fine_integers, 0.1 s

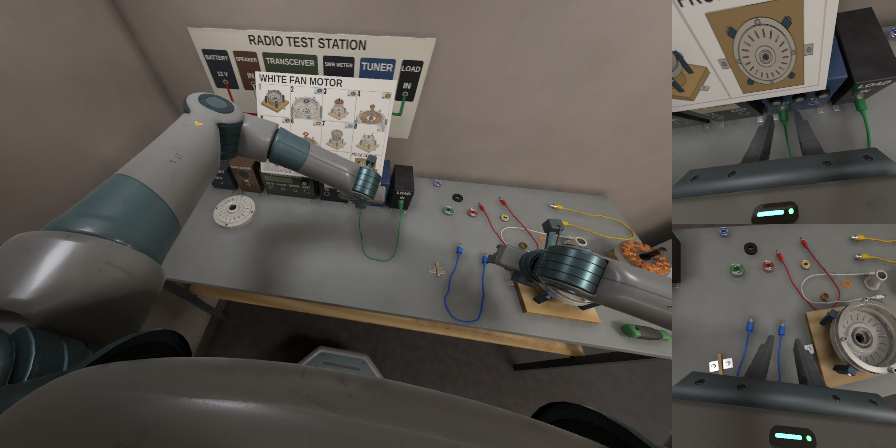R 480 -405 87, 50 -17 -85, -32 -95 0, 37. L 678 4 59, 55 0 -84, 0 -100 0, 37. Base. Camera 128 9 664, 58 9 -81, 15 -99 0
48015,-40504,8657,28971,-4745,8255,3672,67826,367,5853,-30100,70,-8944,3718,0,0,0

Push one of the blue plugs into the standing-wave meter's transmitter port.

47973,-40505,8687,28958,-4739,8259,3672,66100,2252,9749,-30076,130,-9009,3718,-1,0,0
